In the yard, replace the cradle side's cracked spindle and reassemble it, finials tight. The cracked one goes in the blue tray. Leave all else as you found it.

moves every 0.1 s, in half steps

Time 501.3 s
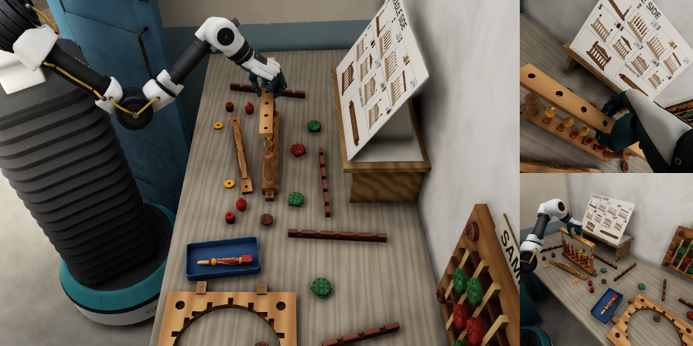C547 R495696511500600499600500496029t515524624i524567625m506567625r490543556l478542551e404686489

R496502501
R496504501500500500500
R498504501
R498506501
R498504501
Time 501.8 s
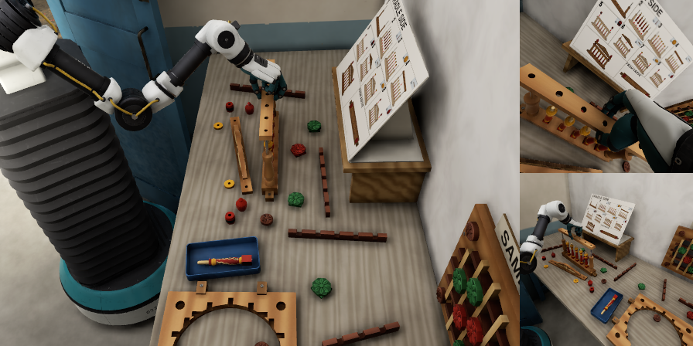C547 R495698511500600500600500496029t515524624i524567625m506567625r490543556l478542551e404687489

hold
R496496501
hold
hold
hold
R497498500
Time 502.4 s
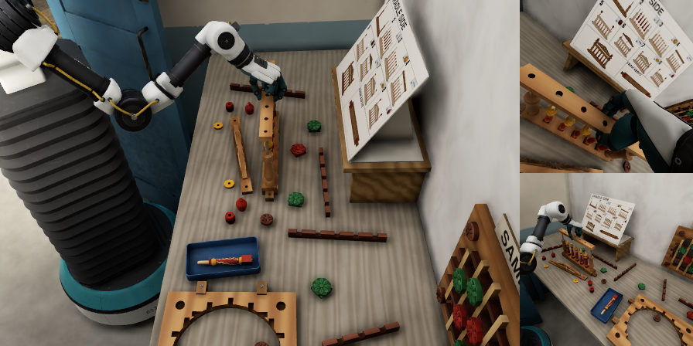C547 R495698511500600500600500496029t515524624i524567625m506567625r490543556l478542551e403687489

R496502501
R496506501
R497506502
R498506501
R498508501
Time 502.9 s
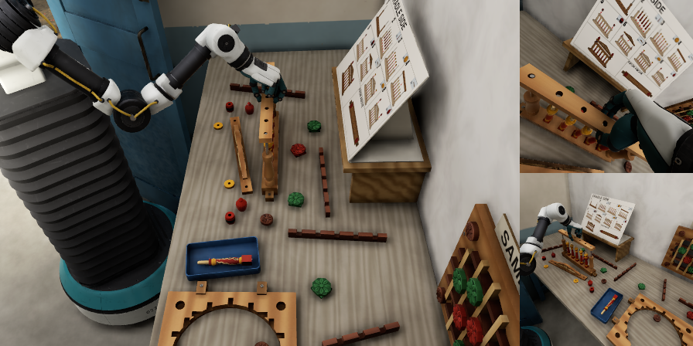C547 R495700511500600500600500496028t515523624i524567625m506567625r490543556l478542551e403687488

R498496501
hold
hold
hold
hold
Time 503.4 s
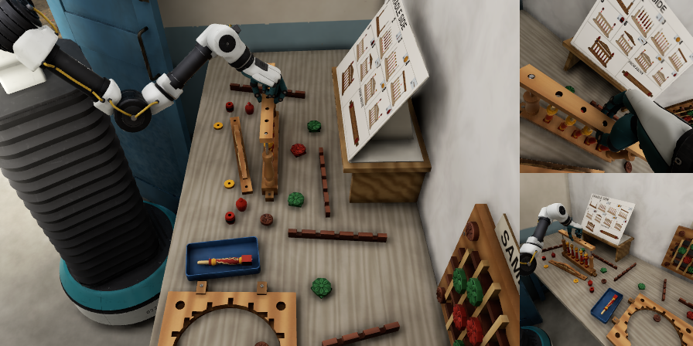C547 R495700511500600500600500496029t515523624i524567625m506567625r490543556l478542551e403687489

hold
R498496501
R503498500
R500498500
R496496501i499490497m499491497
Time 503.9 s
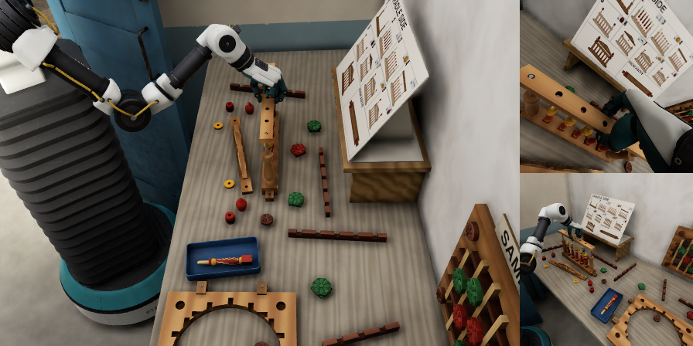C547 R496701511500600500600500496029t515523624i524567625m506567625r490543556l478542551e403687489

R493496501
R491496502
R494496502
R498496504
R500494503
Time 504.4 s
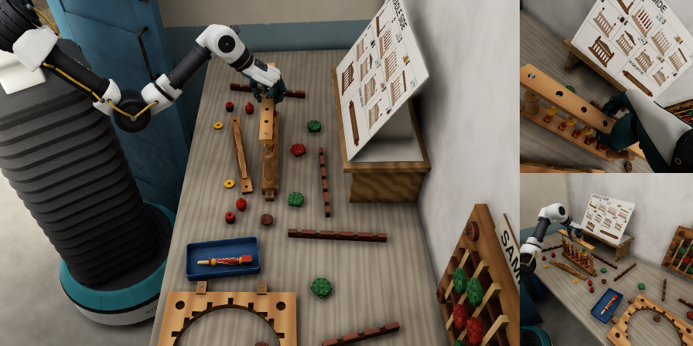C547 R495701511500600500600500496029t515523624i524567625m506567625r490543556l478542551e402688489

R501494502
hold
R497496500
hold
R496496501
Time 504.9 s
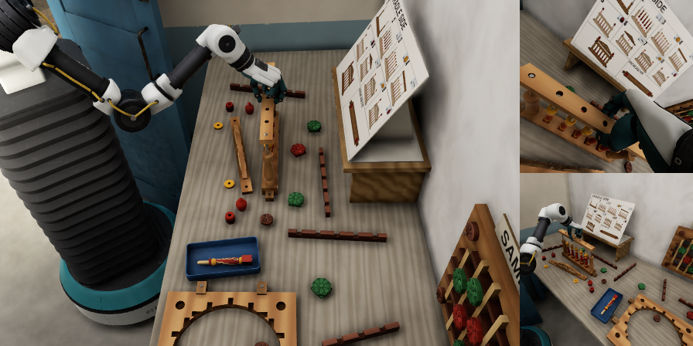C547 R495701511500600500600500496029t515523624i524567625m506567625r490543556l478542551e403687489

hold
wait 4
R498498501
R498502501
R497506502
R496508501
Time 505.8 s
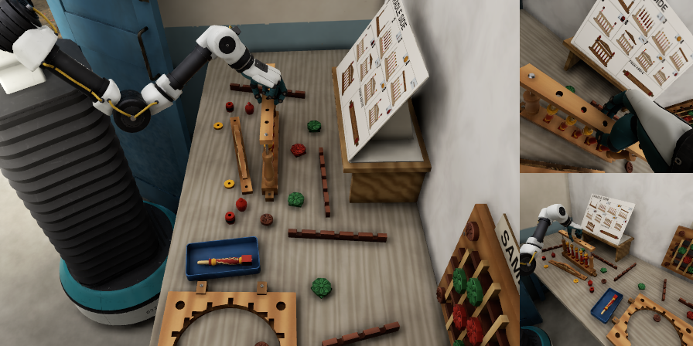C547 R495702511500600500600500496029t515523624i524567625m506567625r490543556l478542551e402688489

R496508501
R497508500
R498508501
R498508501
R496506501
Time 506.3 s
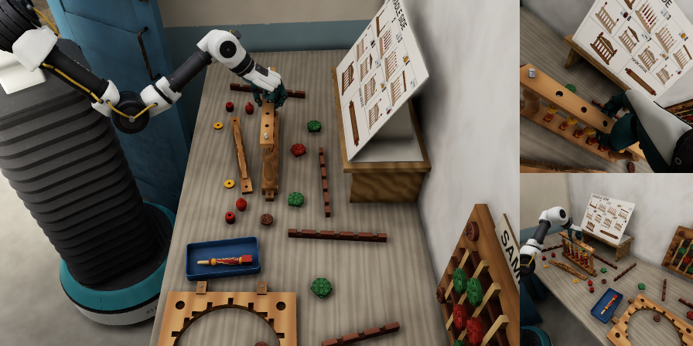C547 R495705511500600500600500496029t515523624i524567625m506567625r490543556l478542551e401689488

R496506501
R498506501
R498508501
R496508501
R496508501
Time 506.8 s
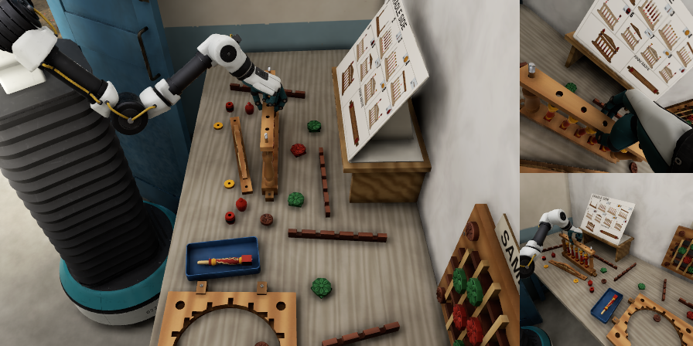C547 R495708511500600500600500496029t515523624i524567625m506567625r490543556l478542551e400689488

R498506501
R498508501
R497508500
R496508501503500500500
R496506501
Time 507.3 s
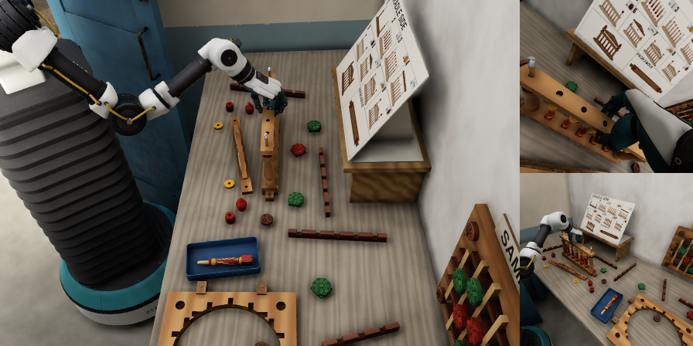C547 R495711511500600500600500496029t515523624i524567625m506567625r490543556l478542551e399690488

R498506501
R498508501
R497508502
R496508501
R497506500
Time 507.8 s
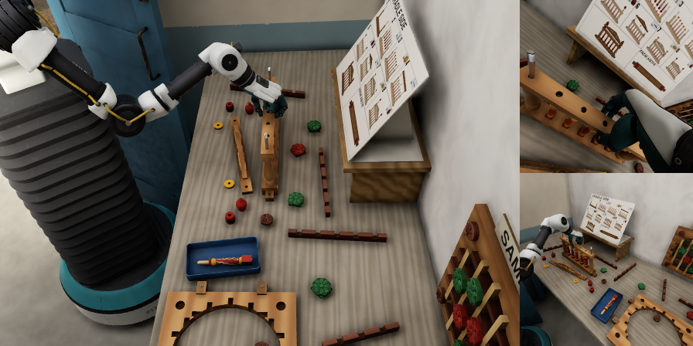C547 R495714511500600501600500496029t515523624i524567625m506567625r490543556l478542551e398691487

R498504501
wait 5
R496496501t501511498i500495499m500495499
Rt500499500i500499500m500499500
Rt500498500i500502500m500502500
Rt500496500i500504500m500504500
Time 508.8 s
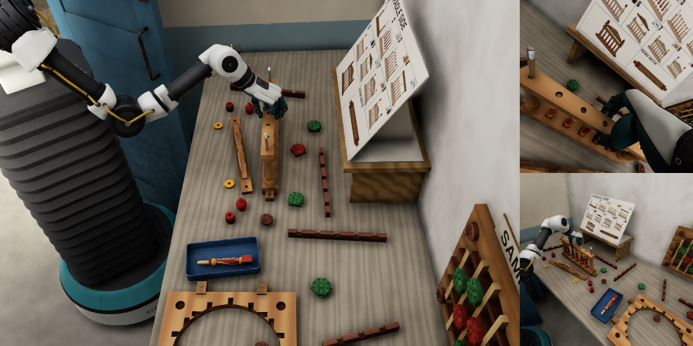C547 R495715511500600501600500496032t515521624i524568626m506568626r490543556l478542551e398691487

Rt500493500i500510500m500510500r500499502l500499501
Rt500493500m500509500r500499504l501498505
Rt500497500m500506500l500499504
Rr500499506l501498504
Rl501499504
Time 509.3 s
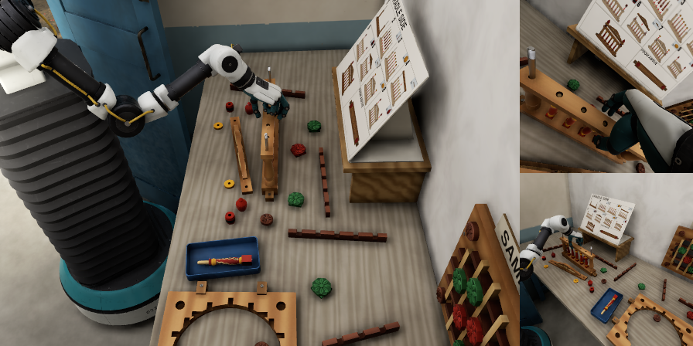C547 R495715511500600501600500496047t515515624i524578626m506578625r490541561l478540555e398691487

Rr500499505l501499504
R498486501r500500502
R498470501r500500502
R498452501l500500501
R497442500
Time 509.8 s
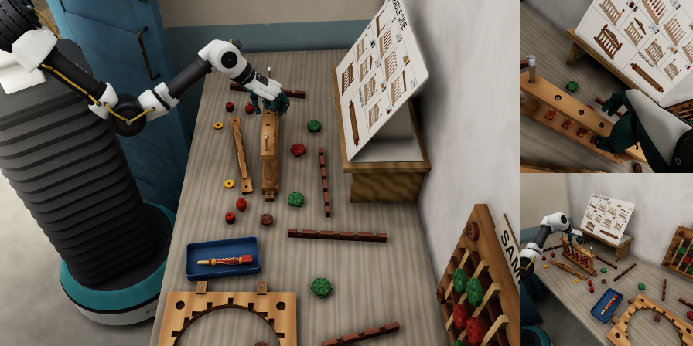C547 R495711511500600501600500496047t515516624i524578626m506578625r490540566l479539559e399690487

R497438500
R496438501
R494442499
R489454493500502500500
R478474482500506500500
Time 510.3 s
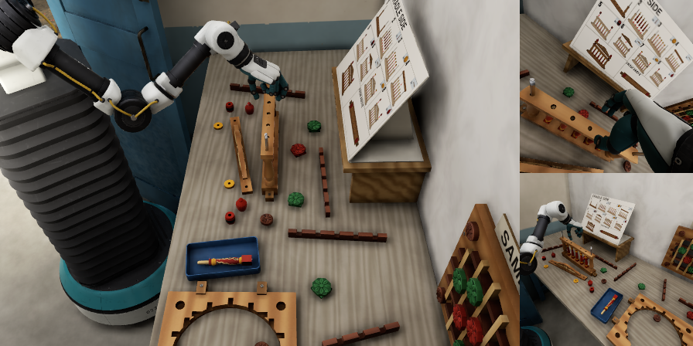C547 R495697510500600501600500495047t515516624i524578626m506578625r490541566l479539559e404687487

R464496467500510500500
R451516450498516501500
R438528434498520501500
R432536423500526500500
R435542417500528500500
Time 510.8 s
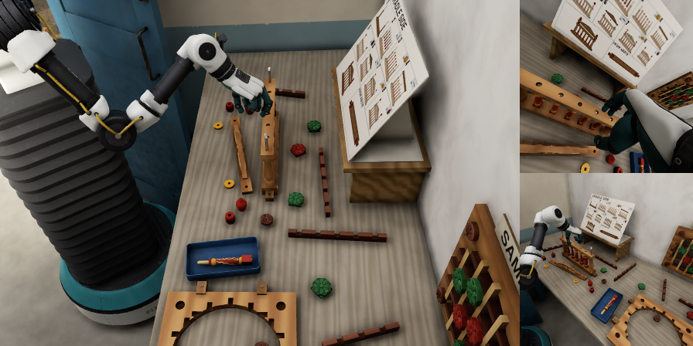C547 R482702496500600501598500480047t515516624i524578626m506578625r490541566l479539559e394691470

R439546413500532500500
R449550413500534500500
R458556411498534501500
R465560410498530501500
R472564410498526501500
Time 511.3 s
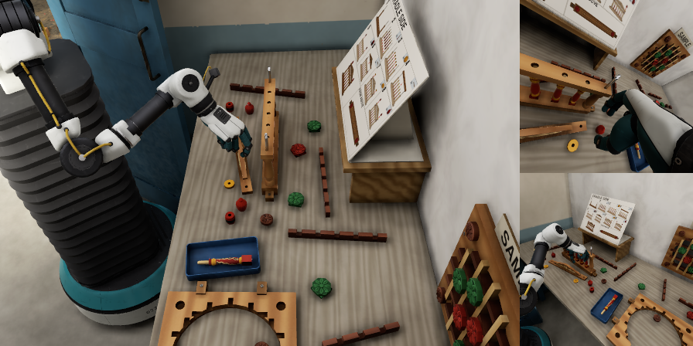C547 R470716473500600500588500453047t515516624i524578626m506578625r490541566l479539559e381685442

R477566412500522500500
R479568412500518500500
R482568415500512500500
R486564424498508501500
R490556439
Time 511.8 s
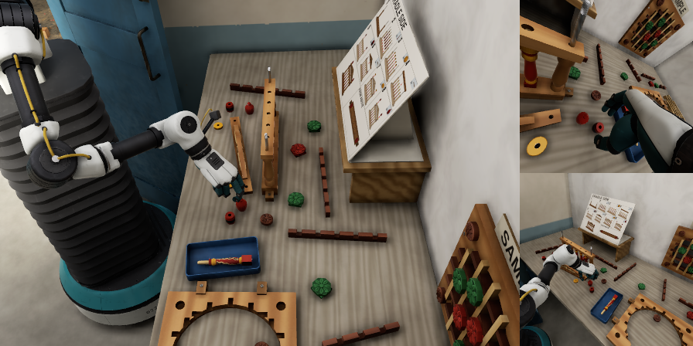C547 R465734450500600500581500441047t515516624i524578626m506578625r490541566l479539559e374673426

R494544459500502500500
R498536481
R499524498
hold
R500500503
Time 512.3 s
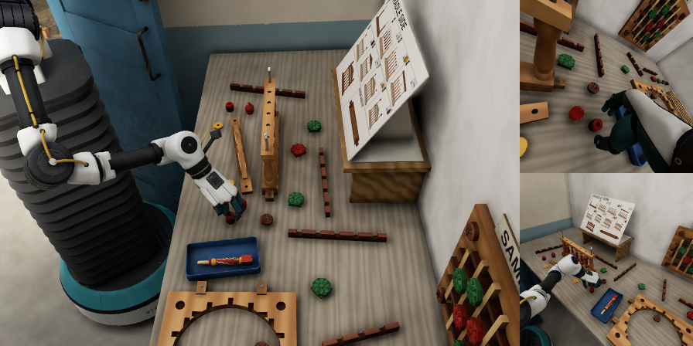C547 R464743444500600500580501440047t515516624i524578626m506578625r490541566l479539559e372675427

hold
hold
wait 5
R502496503
hold
R501498502
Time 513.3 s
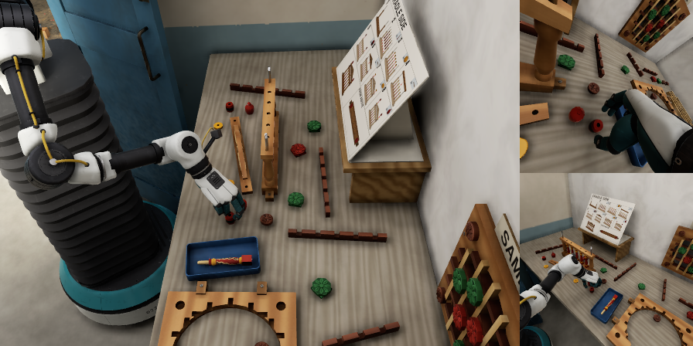C547 R465743445500600500580500440047t515516624i524578626m506578625r490541566l479539559e372676428

hold
hold
hold
R501508502
R503518500
R501528502
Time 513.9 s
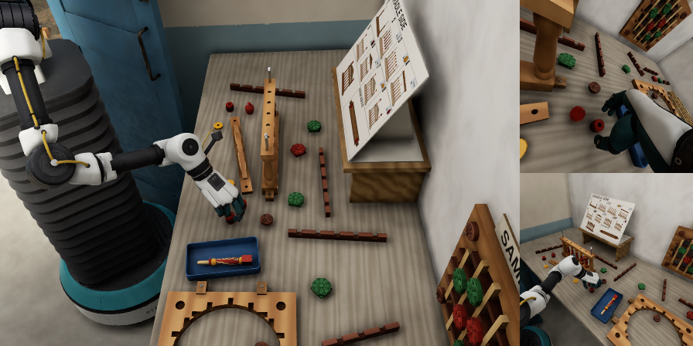C547 R465745444500600500580501440047t515516624i524578626m506578625r490541566l479539559e371678429

R501532502
R500530503
R498520501
R498510501
hold
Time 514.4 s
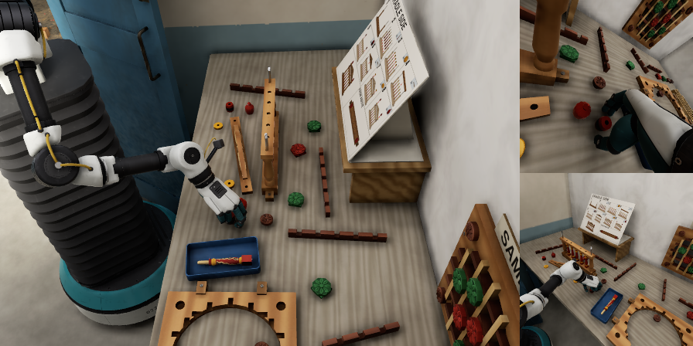C547 R465752444500600500580501440047t515516624i524578626m506578625r490541566l479539559e370683434

hold
R500496503
hold
Rt500512500i500487500m500488500
hold
Rt500512500i499487500m500487500
Rt500504500
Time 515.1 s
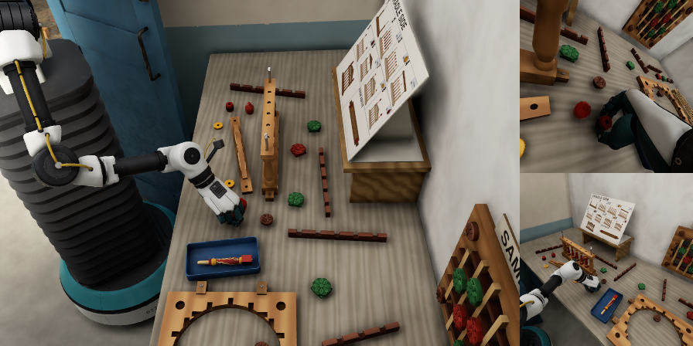C547 R465752444500600500580500440023t515527625i524565626m506566626r490541566l479539559e370683434

Rt500501500
Rt500503499i500497499m500498499r500500499
Rt501506498r500500497l500501498
Rt501508498i500496499m500496498l501500497
R500490503r500500497
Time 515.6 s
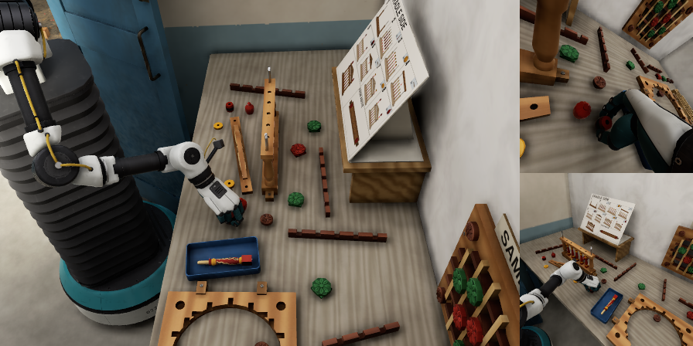C547 R465752444500600500580500440022t515527624i524563626m506564625r490541563l479539557e370683434

R500476503r500500497l501500498
R504458502t500506499l500501498
R510442503499498498500
R519428508500494500500r500501498l500501498
R533414513500490500500
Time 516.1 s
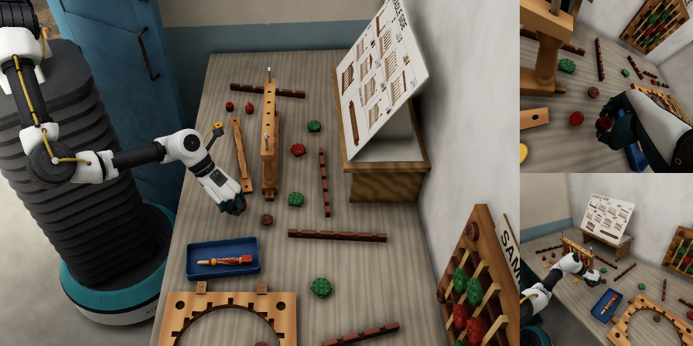C547 R467741445500600500581500442022t515527624i524563626m506564625r490541561l479540555e373675428

R545404518500486500500
R548404523498484501500
R551404529498482501500
R552404531500480500500
R553404532500480500500
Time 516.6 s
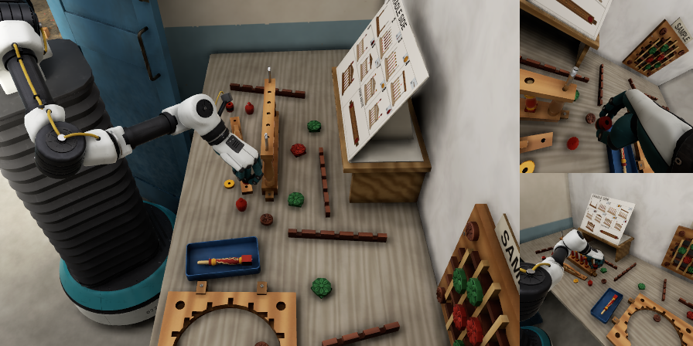C547 R481714451500600500590500456022t515527624i524563626m506564625r490541559l479540554e387658421

R551408536501480502500
R550410545501478502500
R548414551500478500500
R537424557499478498500
R527438563499480498500
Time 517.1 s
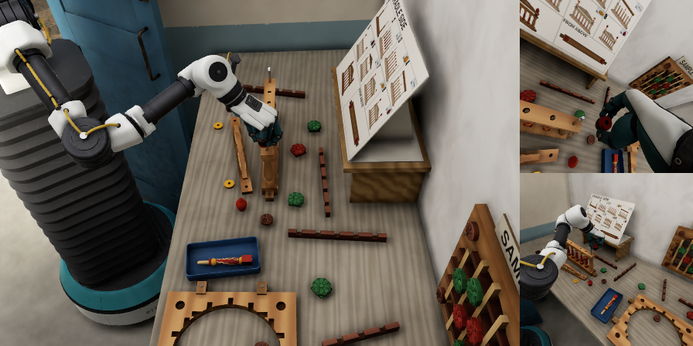C547 R493693463500600500597500474022t515527624i524563626m506564625r490541559l479540554e397663431

R513458559500484500500
R501478550500490500500
R497496532
R497512515499498498500
R497516502
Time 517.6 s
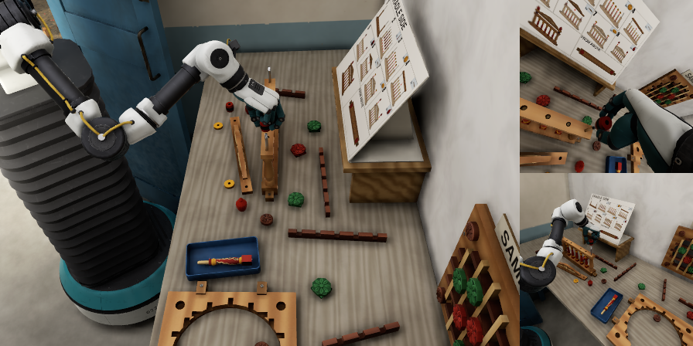C547 R494691472500600500598500481022t515527624i524563626m506564625r490541559l479540554e402672444

R497508500
R498500501
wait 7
R497496502
hold
hold
hold
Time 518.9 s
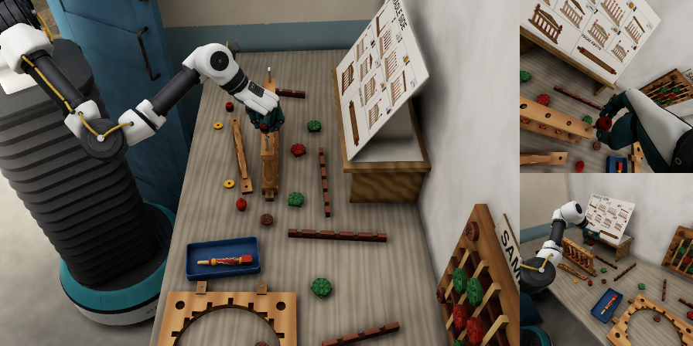C547 R493692472500600500598500481022t515527624i524563626m506564625r490541559l479540554e401673444

R498498501503500500500
R498502501
R498506501503500500500
R497506502503500500500
R498506501503500500500
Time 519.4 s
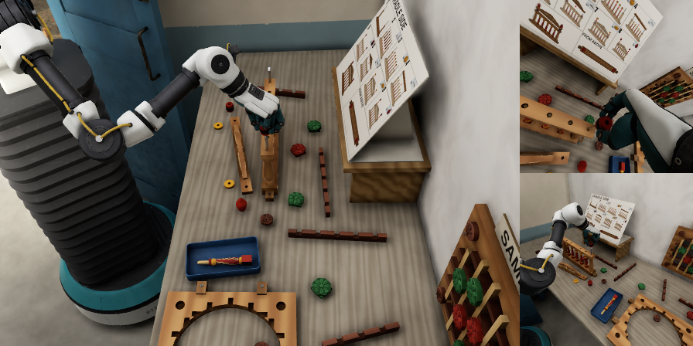C547 R493694472500600502598501481022t515527624i524563626m506564625r490541559l479540554e400672442

R500504503
R500504503
R497504502
R498506501
R498508501
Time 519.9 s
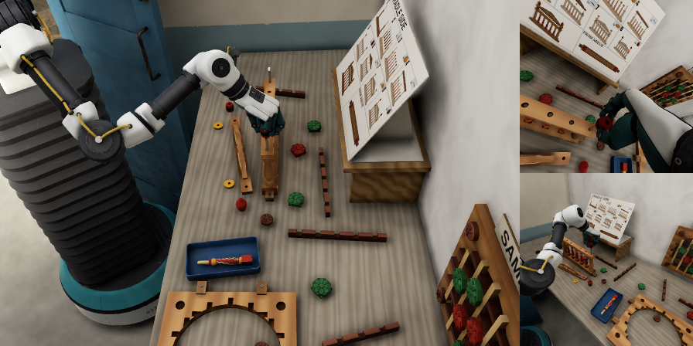C547 R493696472499600503598501481022t515527624i524563626m506564625r490541559l479540554e400673443

R498508501
R497508502
R497508502
R497508502
R498508501
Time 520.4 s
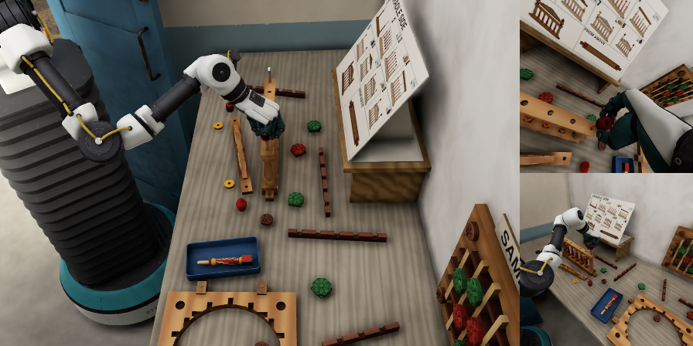C547 R493699472500600502598501481021t515527624i524563626m506564625r490541559l479540554e399674443

R498508501
R498508501
R498508501
R498508501m500497500
R498508501
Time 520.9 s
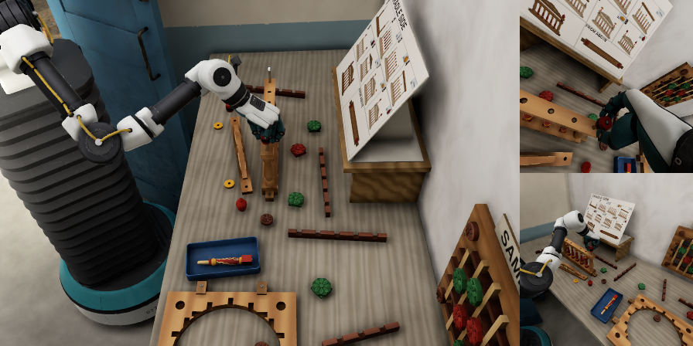C547 R493702472500600503598501481022t515527624i524563626m506564626r490541559l479540554e398675444

R497508502
R497508502
R498508504
R500510503
R498508501
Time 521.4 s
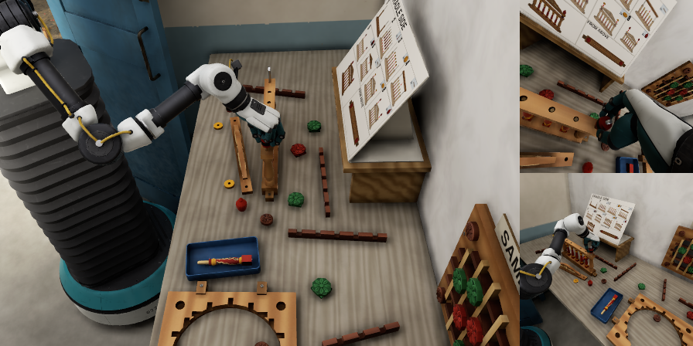C547 R494705472499600503598501481021t515527624i524563626m506564626r490541559l479540554e397677445

R498508501
R498508501
R498508501
R497508502
R497508502
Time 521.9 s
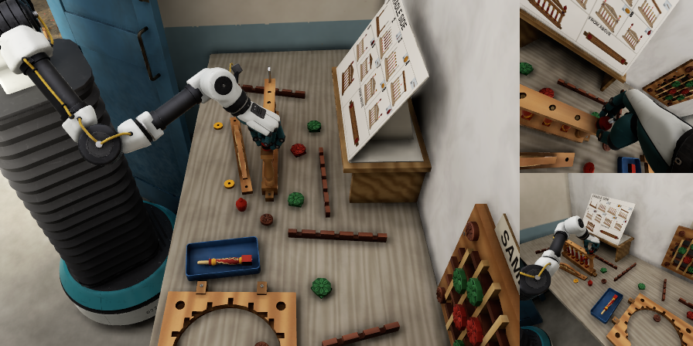C547 R493708472500600502598501481021t515527624i524563626m506564626r490541559l479540554e396678446

R498508501
R498508501
R498506501
hold
hold
R498500501
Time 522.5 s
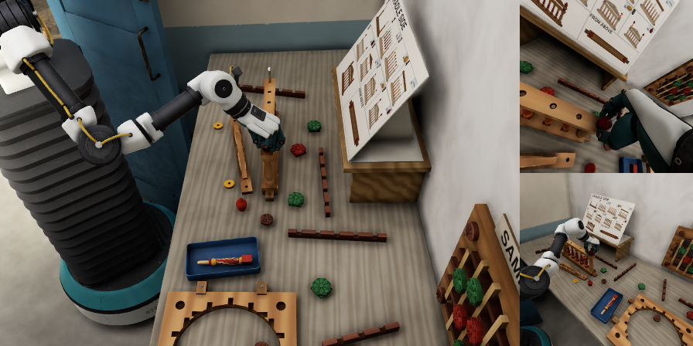C547 R493710472500600503598501481021t515527624i524563626m506564626r490541559l479540554e396679446

hold
R498496501
hold
hold
Rm500496498
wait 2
Rt500505499i499498499m500497499
Rt500502500i500499500m500499500
Rt500499500i500501500m500501500
Rt500497500i500503500m500503500
Rt500495500i500505500m500505500
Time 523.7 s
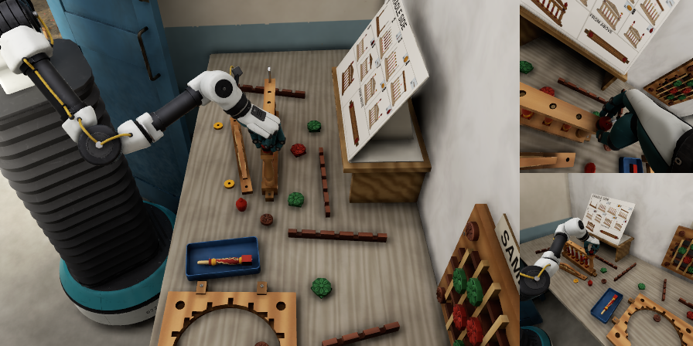C547 R493710472500600503598501481025t515525624i524565626m506566626r490541559l479540554e396679446

Rt500490500i500512500m500511500r500500502l500500502
Rt500494500i500509500m500508500r500499505l500498503
Rt500497500m500505499
Rr500499504l500499503
hold
R498494501
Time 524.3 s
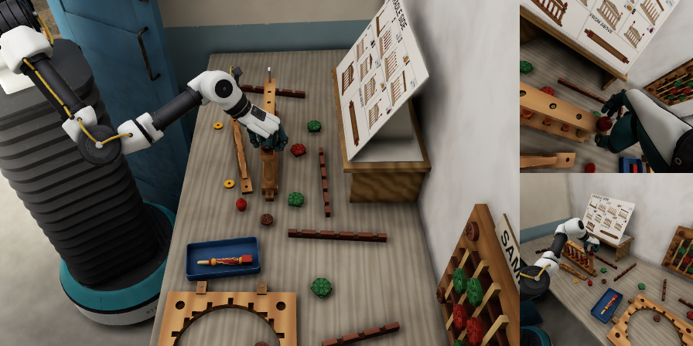C547 R493710472500600503598501481041t515518625i524574626m506575625r491540565l479539557e396679446

R498480501l500500502
R498462501r499500501
R498448501
R498440504
R498438504500496500500
